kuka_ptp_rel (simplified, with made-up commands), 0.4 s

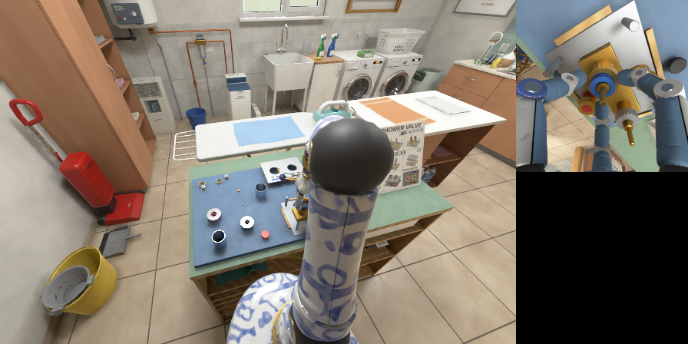R joints 6 14 -19 117 6 50 30, 413 -150 100, -1 0 -100, 53 -85 0, 41, tips 0 -29 146, 25 14 146, -25 14 147. Torso joints 506. Base. Camera 21 130 685, 71 -18 -68, -25 -97 0

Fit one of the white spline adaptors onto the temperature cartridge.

PTP_REL {A1 -3.13, A2 -1.19, A3 2.28, A4 -7.90, A5 -1.53, A6 8.62, A7 0.33}
GRIP(35.9)
SET_thumb({thumb_x 0.0, thumb_y 3.0, thumb_z 0.1})
SET_index({index_x -3.1, index_y -1.6, index_z 0.1})
SET_middle({middle_x 4.1, middle_y -2.0, middle_z -0.9})
